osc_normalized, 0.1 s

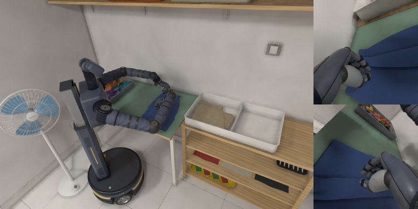R 503 -57 839, -6 9 -99, -45 89 11, 8, tips 15 36 124, 21 58 125, 4 59 125, -13 59 122, -27 61 109. L 652 153 829, -2 1 -100, -95 31 2, 1, tips 15 -40 123, 21 -56 124, 4 -58 125, -13 -59 122, -28 -61 109. Base. Camera 107 -1300 1880, 23 77 -60, 93 -35 -9

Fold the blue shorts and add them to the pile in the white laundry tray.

[-0.012, 0.042, -0.052, -0.022, -0.023, 0.001, 0.84, 0.000, 0.000, 0.000, 0.000, 0.000, 0.000, 0.000, 0.000, 0.000, 0.000, 0.000, 0.000, 0.000, 0.000, 0.000, -0.017, -0.015, -0.045, -0.001, -0.006, 0.003, 0.83, 0.000, 0.000, 0.000, 0.000, 0.000, 0.000, 0.000, 0.000, 0.000, 0.000, 0.000, 0.000, 0.000, 0.000, 0.000, 0.000, 0.000, 0.000]
